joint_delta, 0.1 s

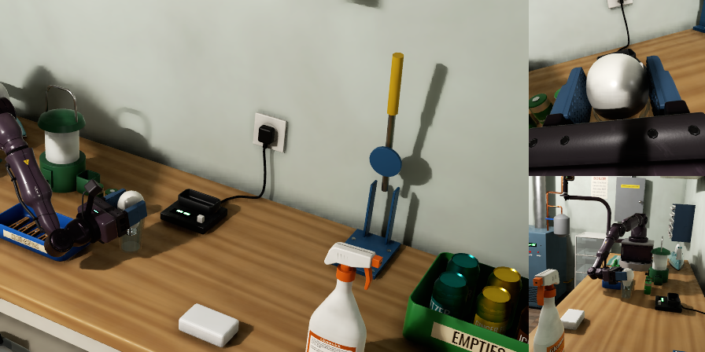R joints 19 93 0 42 -85 -97 -136, 556 4 110, 29 95 15, 96 -29 2, 57. Camera 1510 -1337 1062, -38 80 -47, 88 47 8

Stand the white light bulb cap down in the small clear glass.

R500500500500500500500521
